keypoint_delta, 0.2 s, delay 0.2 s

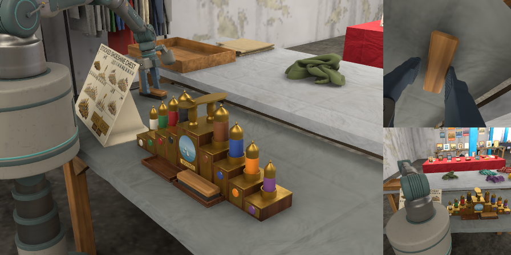R -176 589 1896, 16 98 -13, 61 0 79, 55. Base. Camera 1340, -1 38 92, 100 3 0

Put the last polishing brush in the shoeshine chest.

R500500500514501518487500483
